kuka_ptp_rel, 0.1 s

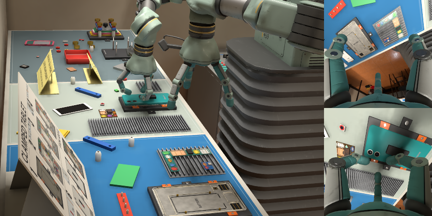R joints 88 35 -102 111 -132 101 59, 462 -171 50, 4 -12 -99, -97 22 -7, 42, tips 0 -29 133, 25 14 133, -25 14 132. L joints 113 55 -102 121 -110 109 -61, 409 262 221, 0 0 -100, 0 -100 0, 142, tips 0 82 147, 71 -41 147, -71 -41 147. Torso joints 365. Base. Camera 786 1410 696, -23 -89 -39, -97 22 6

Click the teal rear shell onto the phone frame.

R: PTP_REL {A1 -0.26, A2 0.31, A3 -0.42, A4 4.16, A5 -1.48, A6 2.28, A7 4.86}
R: GRIP(41.7)
